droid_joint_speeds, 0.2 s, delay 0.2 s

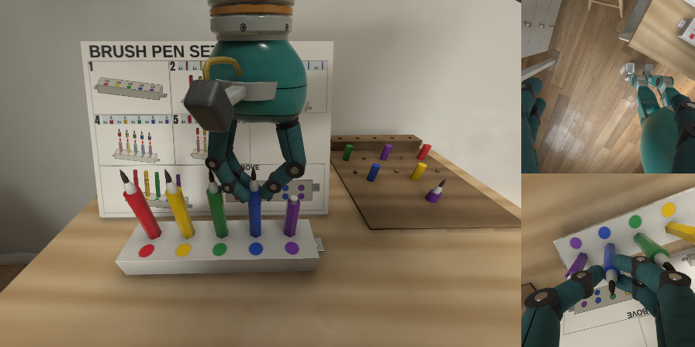R joints 72 47 -64 120 79 -95 35, 350 -102 127, -1 0 -100, 64 77 -1, 8, tips 0 -12 145, 12 12 146, -12 13 146. L joints 6 129 23 107 -47 94 -60, 313 358 418, 0 -1 -100, 1 -100 1, 126, tips 0 75 145, 12 -74 147, -12 -74 147. Torso joints 486. Base. Head -24 37. Camera 188 -35 277, 73 -33 -60, -41 -91 0

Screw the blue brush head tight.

[-0.13, -0.06, 0.15, 0.01, -0.10, -0.13, 2.01, 1.00, 0.000, 0.000, 0.000, 0.000, 0.000, 0.000, 0.000, 0.000, 0.000, 0.00, 0.00, 0.00, 0.00, 0.00, 0.00, 0.00, 0.00, 0.000, 0.000, 0.000, 0.000, 0.000, 0.000, 0.000, 0.000, 0.000, 0.000, 0.000, 0.000, 0.00, 0.00, 0.00]
